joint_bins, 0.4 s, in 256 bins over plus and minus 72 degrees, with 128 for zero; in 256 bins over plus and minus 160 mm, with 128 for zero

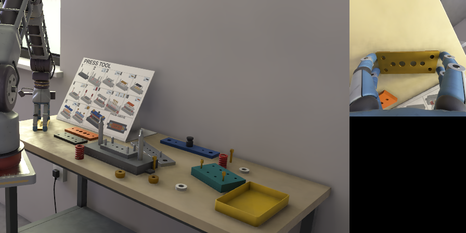R joints -67 46 96 0 38 -8, 522 546 812, -1 0 -100, 26 97 0, 126, tips 18 -74 146, 18 76 145, -18 76 145, -18 -76 145. Torso joints 395. Camera 214 -1160 1308, 46 85 -25, 89 -46 8

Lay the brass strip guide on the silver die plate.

128 128 128 128 128 128 226 128 143 132 128 104 132 128 102 131 128 153 131 128
